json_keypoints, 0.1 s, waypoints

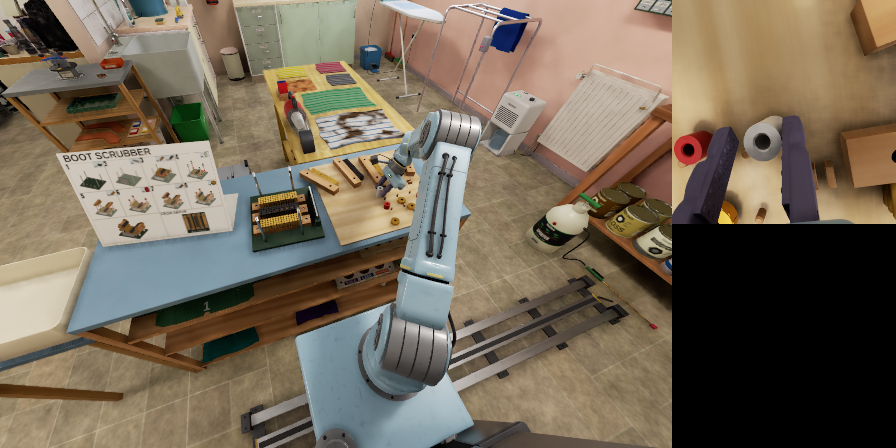R 595 -214 46, 0 55 -84, 100 0 0, 34. Base. Head -19 52. Camera 12 160 665, 59 -20 -78, -32 -95 0
{"arm": {"points": [594.7, -280.4, 146.1, 567.8, -214.4, 45.9, 621.4, -214.5, 45.8]}, "base": [0.0, 0.0, 0.000], "head": [-0.328, 0.901]}

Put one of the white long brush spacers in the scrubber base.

{"arm": {"points": [594.4, -278.9, 147.6, 584.2, -214.6, 46.3, 604.2, -214.5, 46.3]}, "base": [0.0, 0.5, 0.000], "head": [-0.339, 0.896]}
